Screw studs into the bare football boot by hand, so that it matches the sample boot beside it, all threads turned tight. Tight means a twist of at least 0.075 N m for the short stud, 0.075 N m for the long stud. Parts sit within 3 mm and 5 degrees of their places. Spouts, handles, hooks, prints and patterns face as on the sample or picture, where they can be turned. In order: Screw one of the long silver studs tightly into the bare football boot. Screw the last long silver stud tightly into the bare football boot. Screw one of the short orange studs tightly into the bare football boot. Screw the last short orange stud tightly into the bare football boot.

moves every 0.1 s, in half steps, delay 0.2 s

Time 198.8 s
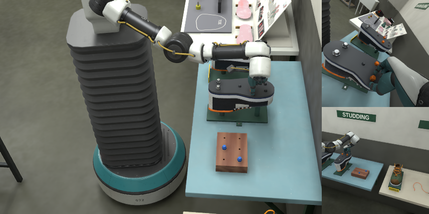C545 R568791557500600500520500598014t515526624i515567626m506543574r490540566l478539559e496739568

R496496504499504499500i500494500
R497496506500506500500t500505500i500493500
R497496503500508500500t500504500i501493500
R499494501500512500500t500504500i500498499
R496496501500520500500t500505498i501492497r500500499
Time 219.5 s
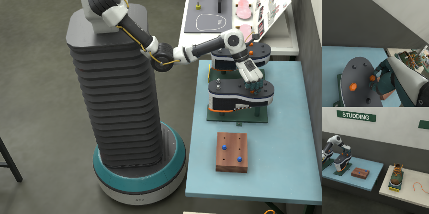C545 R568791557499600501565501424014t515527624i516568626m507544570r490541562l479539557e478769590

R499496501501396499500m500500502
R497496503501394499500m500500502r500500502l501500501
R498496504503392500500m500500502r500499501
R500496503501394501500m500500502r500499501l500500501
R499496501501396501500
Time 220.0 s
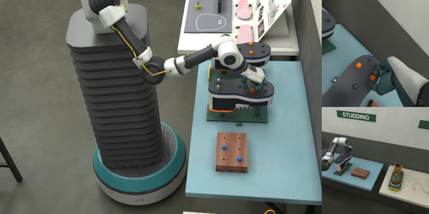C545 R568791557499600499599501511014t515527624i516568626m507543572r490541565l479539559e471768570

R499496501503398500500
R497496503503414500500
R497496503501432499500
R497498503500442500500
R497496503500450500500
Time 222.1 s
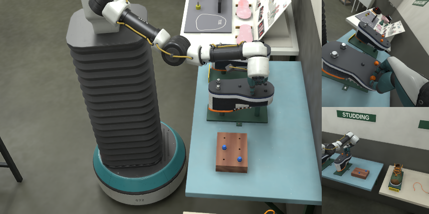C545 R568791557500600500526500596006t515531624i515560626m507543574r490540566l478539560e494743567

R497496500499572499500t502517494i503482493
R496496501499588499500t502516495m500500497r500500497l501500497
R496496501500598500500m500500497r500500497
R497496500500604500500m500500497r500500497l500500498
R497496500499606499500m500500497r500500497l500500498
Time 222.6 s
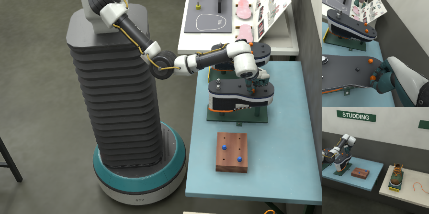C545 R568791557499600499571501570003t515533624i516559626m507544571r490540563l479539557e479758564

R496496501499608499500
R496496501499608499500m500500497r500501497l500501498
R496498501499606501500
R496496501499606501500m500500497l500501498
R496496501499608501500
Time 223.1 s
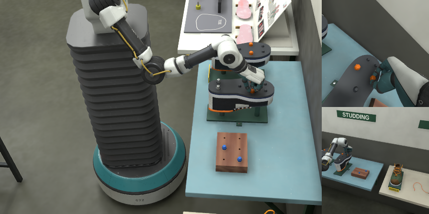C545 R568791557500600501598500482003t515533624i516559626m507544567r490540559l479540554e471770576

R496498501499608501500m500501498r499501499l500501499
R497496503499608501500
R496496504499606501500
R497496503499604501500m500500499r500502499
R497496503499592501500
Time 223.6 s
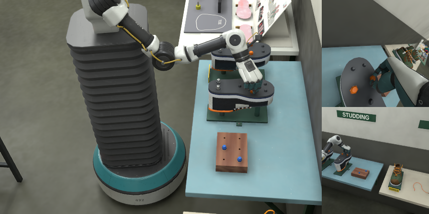C545 R568791557500600501540501408004t515533624i516559626m507545563r490541557l478541551e482767594

R496496504499576501500
R496496504500548500500
hold
R497496503500504500500
hold
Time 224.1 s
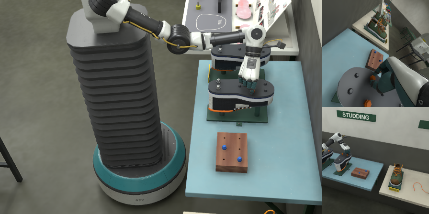C545 R568791557500600500468500405004t515533624i516558625m507545563r490543556l478542551e497751598

hold
R497494503500494500500t501513496i502485495
R497494503500488500500t500506498i501494498
R497494503500478500500t500499500i500501500
R497494503501464499500t500497500i500503500
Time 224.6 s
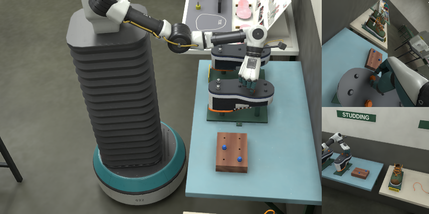C545 R568791557500600500467500406004t515533624i516559626m507545563r490543556l478542551e498751598

R499492501501436499500t500495500i500504500
R499494501500408500500t499494500i499507499m500499504r500498504l500499502
R499496501499396499500t499497500r500499503l501497503
R499496501499394499500i500503500m500499508r500498507l501498505
R500496500500394500500m500500505
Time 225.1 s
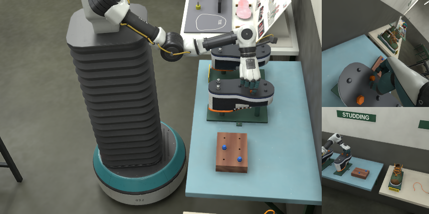C545 R568791557499600501513501401012t515527624i515564626m507544564r490542557l478541552e488762597

R499496501500394500500m499501504r500500504l500500502
R499496501500394500500m499500502r500500502l500500502
R500496503500394500500m500499503r500500502
R500496503501394499500m500500502l500500502
R497496503503394500500m500500502
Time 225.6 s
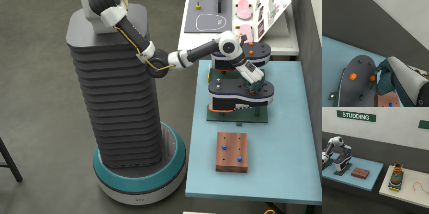C545 R568791557499600500589501455015t515526624i515568626m506544571r490541564l478539557e473771583

R497496503503394500500
R499496501503392500500
R499496501501396501500
R499496501500400500500
R498496504501414499500
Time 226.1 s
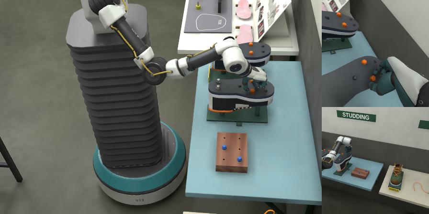C545 R568791557499600499588501548014t515526624i515568626m506543574r490541565l478539559e474762565

R498496504503432500500
R497498503500442500500
R496498501500450500500
R494496503500468500500
hold
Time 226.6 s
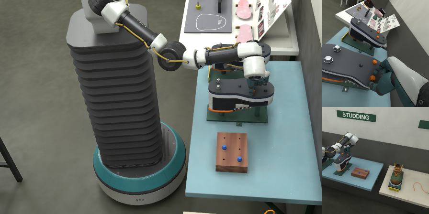C545 R568791557500600500534500594014t515526624i515568626m506543574r490541566l478539559e492746566

hold
Ri499498500
R497494503500504500500t500504501i500495500
Ri500494500
R497496503500506500500t500504500i500494500
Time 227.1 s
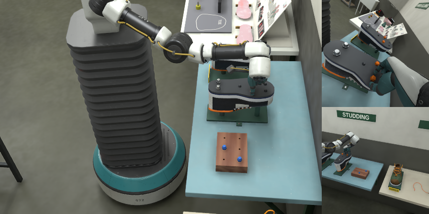C545 R568791557500600500520500598014t515526624i515567626m506543574r490541566l478539559e496740568

R496496501500508500500t500506500i500494500
R496496501499512499500t500506500i501494500
R497496503499520499500t500501499i500497499
R497498503500534500500t501506498i502491497m500500499
R497498500500552500500t502513495i503485494m500500497r500500497l501501498
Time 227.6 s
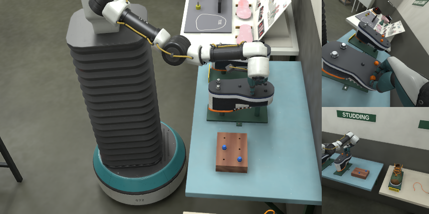C545 R568791557500600500526500596005t515532625i515561626m506543574r490541566l478539559e494743567

R497496500500572500500t502518494i503482493
R496496501500588500500m500500497r500500497l501501497
R496496501500598500500m500500497r500500497
R497496500500604500500t503516495m500500497l500500498
R497496500500606500500t504516495m500500497r500500497l500500498
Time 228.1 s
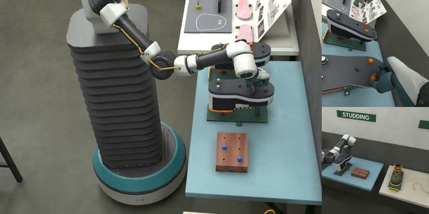C545 R568791557499600500572501569003t514533624i516559626m506543571r490541563l479540557e479758563

R497496500499606499500
R496496501497606500500m500500497r500501497l500501498
R496496501499606501500
R497496503499606501500m500500497r500501498l500501498
R497496503499606501500
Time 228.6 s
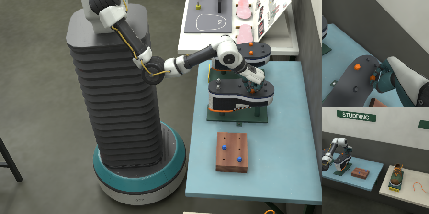C545 R568791557500600501598500482003t515533624i516559626m506544567r490541559l479541554e471770576

R497498503497608503500
R497496503498608504500m500501498r499501499l500500499
R497496503499606501500
R497496503499606501500
R497496503499594501500
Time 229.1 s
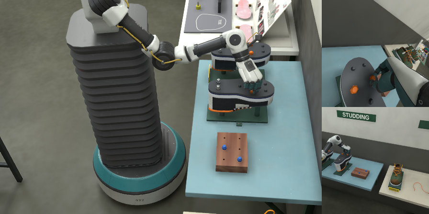C545 R568791557500600501540501408003t516533624i516559626m506544564r490542557l478541551e482767594

R497496503500576500500
R497496503500546500500
R496496501500518500500
hold
hold
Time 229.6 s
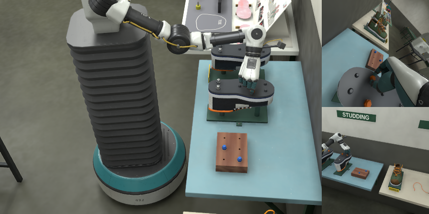C545 R568791557500600500468500405004t515533624i516559625m506545562r490542556l478541551e497751598

R497494503500496500500t501510497i502489497
R497494503500490500500t500502500i500498500
R497494503500470500500t500498500i500502500
R499494501500448500500t500496500i500503500
R499494501500420500500t499493499i499507499m500500502r500499501l500499501
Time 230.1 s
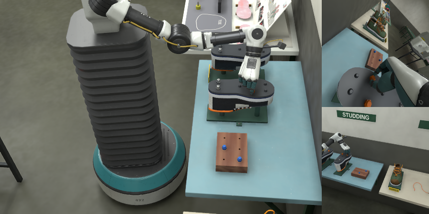C545 R568791557500600501469500405005t516532625i516559626m506545562r490542556l478541551e497751598

R499494501500398500500t499494500i499507499r501497503
R497496503499388499500t499498500i499504500m500500505r500498506l501498505
R499496501500388497500i500501500m500497506l501499504
R499496501501386499500t500501500m500499507r500500503
R501496501500386500500r500500502l500500502
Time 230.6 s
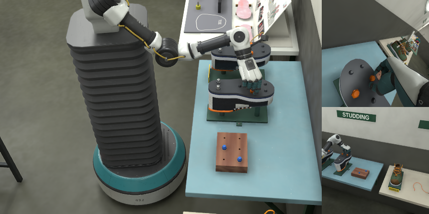C545 R568791557499600500543501410016t515525624i515568625m507545565r490540559l478540553e482767594

R500496503500386500500m500501504r500500502
R500496503501386499500r500500502l500500502
R498498504501388499500r500500502
R497498503501394499500r500500502l501500502
R499496501503430500500
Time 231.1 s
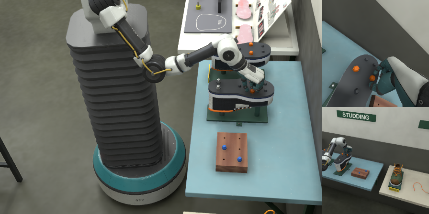C545 R568791557499600499600501491014t515526624i515567625m507543573r490540564l478539557e471769574

hold
hold
R497496503500500500500
hold
hold
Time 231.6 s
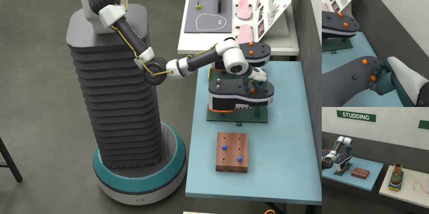C545 R568791557500600500591501541014t515526624i515567625m507543573r490540566l479539559e473763565

hold
hold
R500496503
R500496503
hold
hold
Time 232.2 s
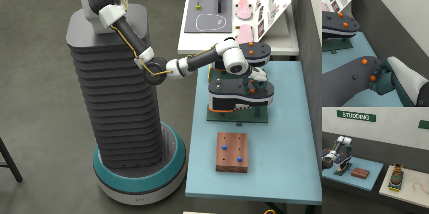C545 R568791557500600500591501541014t515526624i515567625m507543573r490540566l479539559e473763565

R499498501500502500500t500505500i500495500
R499498501500504500500
R499496501500506500500t500505500i500495500
R497496503500508500500t500504500i501495500
R497496503500512500500t500499500i501495500
R497496503500518500500t500499500
R497496503500534500500t501507498i501494498r500500499
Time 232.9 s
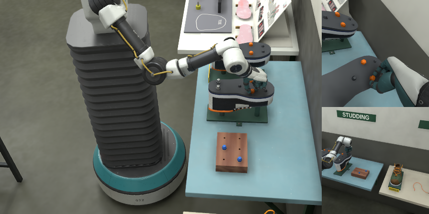C545 R568791557499600500593501537007t515531625i515562626m507543574r490540566l479539559e473764565

R497498503500552500500t501514496i501488495m500500497r500500497l500500498
R497498503499578499500t501515495i502486494
R497496500497602500500t502516495i502485494m500500497r500500497l501500497
R499496501499614501500i503485494m500500497r500500497
R499496501500614500500i503484494m500500497r500500497l501501498
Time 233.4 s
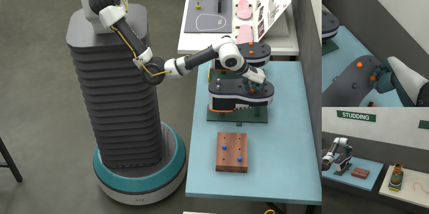C545 R568792557500600500600500498004t514533624i516559625m507544571r490540564l479539558e471769572

R499496501497614500500m500500497r500500497l500500498
R497496503499614501500
R497496503499614501500t504516495m500500497r500501497l500500498
R497496503499614501500
R497496503499608501500m500500497l500501498
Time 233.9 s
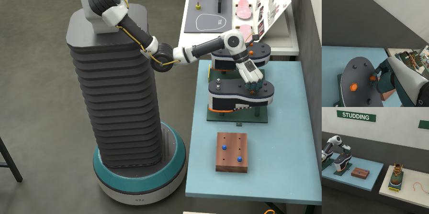C545 R568792557500600501549501413003t513533624i517559625m507544567r490540560l479540554e481768593

R497496503499592501500
R497494503499556501500i502485495m500501498r500501499l500501499
R497494503500522500500
hold
Rt504515495i502484494r499501499l500501499
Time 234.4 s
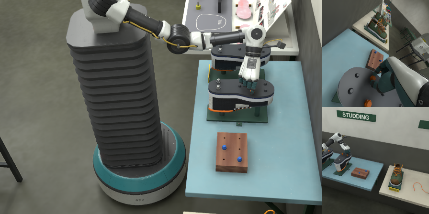C545 R568792557500600500468500405003t514533624i516559625m507544563r490541557l478541552e497751598

Rt503512497i501488496
R499496501500496500500t501504499i501496499r501500500l501500500
R499494501500490500500t499499500i500501500r501499501l500499501
R499494501500478500500t499497500i500503500
R499494501500464500500t500495500i500505500
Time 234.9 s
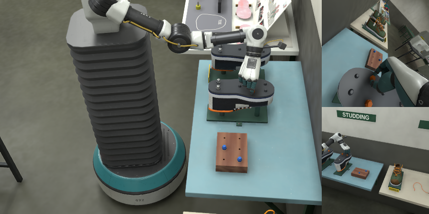C545 R568791557500600500467500406004t514533624i516560625m507545563r490542556l478542551e498751598

R499496501500436500500t501494500i500506500m500499505r499500503l500500502
R499496501500408500500t501497500i499505500m500499504r499499503l500499503
R496496501500392500500i499502500m499500506r499501505
R496496501500388500500m499500506r500499505l501498504
R499496501499388499500m500500502
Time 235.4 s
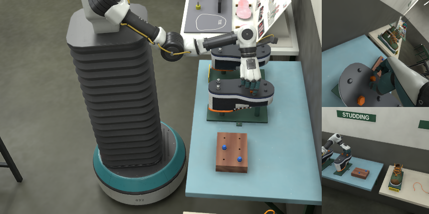C545 R568791557500600501513501401014t515526624i516567626m507544566r490541559l478541554e488762597

R500496503500386500500m500500502r500499503l501499503
R500496503500386500500m500500502r500500502
R500498503501386499500m500499503l500500502
R500500503501388499500m500500502
R497500503501392499500m500500502l500501501
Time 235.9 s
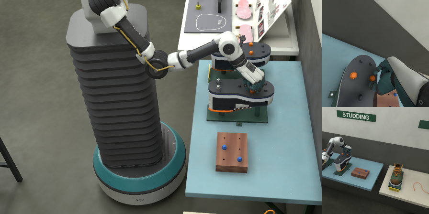C545 R568791557499600499592501461014t515527624i515568626m506543571r490540565l479538558e473771581

R497496503503426500500m500501501
R499496501503470500500
hold
R497498503500500500500
hold
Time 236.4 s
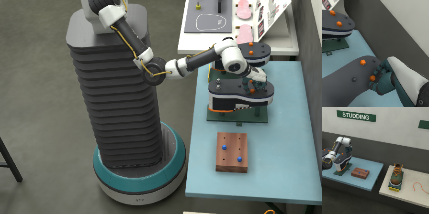C545 R569791557500600500594500533014t515527624i515568626m506543574r490540566l478539560e472765566

Rt500503500i500495500
Rt500504500i500494500
R497496500500502500500t500504500i500494499
R499498501500504500500t500504500i501493499
R499496501500504500500t500503500i501495500
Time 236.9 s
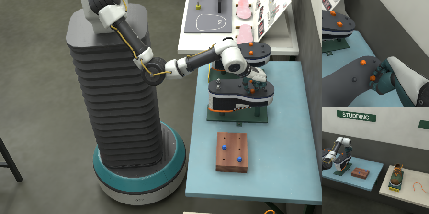C545 R568791557500600500594500533010t515529624i515564626m506544574r490540566l478539560e472765566

R497496503500506500500t500501500i500499500
R497496503500508500500t501508497i501493497m500500499r500500499l501500499
R497498503500514500500t501515495i502485494m500500497r500500497l501500497
R499496501500522500500t502518494i503482493
R497496503500536500500m500500497r500500497l501500497
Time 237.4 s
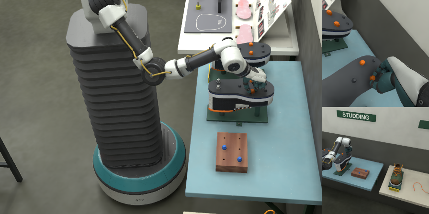C545 R568791557500600500596500528005t515532624i516560625m506544574r490540566l479539560e472765566

R497496503500552500500t502518494i503482493m500500497r500500497
R497496503499576501500t503518494m500500497l500500498
R499496501499598501500m500500497r500500497l500500498
R499496501499610501500
R497496503500614500500m500500497r500501497l500501498
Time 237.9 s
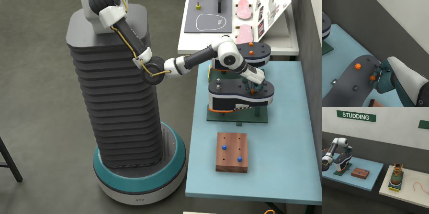C545 R568792557500600501599501487003t514533624i516559625m507544569r490540561l479539555e471770575

R497498503499616501500
R496498501499614501500t507518494m500500497l500501498
R496496501499608501500
R494496503499600501500t511518494i503483493m500501498r500501499l500501499
R491496503497566503500
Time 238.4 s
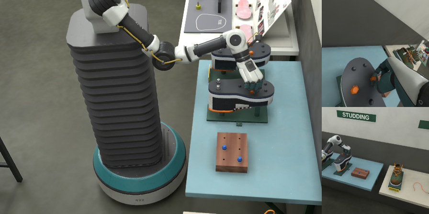C545 R569792557500600501541501409003t509534623i516558625m507544565r490541557l479541552e482767594

R490496504499528501500t518518495r499501499l500501499
R498496504500506500500
hold
Rt512516494i503485494r500502499
Rt510514495i502488495r500501500
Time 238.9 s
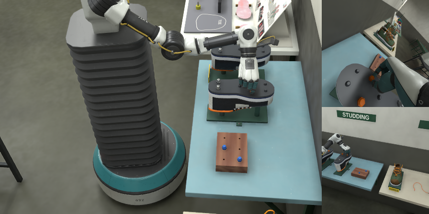C545 R567791557500600500493500400001t511535623i516557624m507545563r490542556l478542551e491759598

Rt504506498i500495498
R506498503t500499500i499500500r500499500
Rt501497500i500502500r500499500
Rt502495500i500504500
Rt505485501i500514500m500498503r500500503l500499503
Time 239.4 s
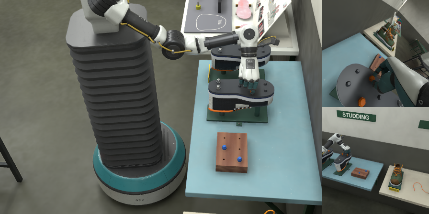C545 R568791557500600500493500400003t509534623i516559625m507545563r490542556l478542551e492758598

Rt506484501i499517500m500499503r500499504
Rt504490501i500510501m500498507r500499507l501498506
Rt502498501i500503501m500499507l501499503
Ri500499500m499500506r500500504l500500503
Rm499501504l500500502
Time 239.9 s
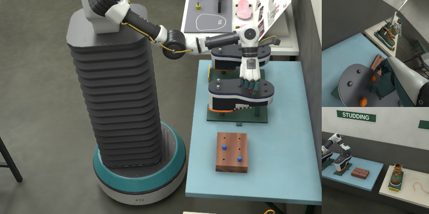C545 R568791557500600500494500400026t515518624i515575625m507543569r490540562l478540556e492758598

R497486503m500501502r500500502
R497474503
R497464503496488498500l501500501
R496462501490474495500
R493462501487466495500l500499501
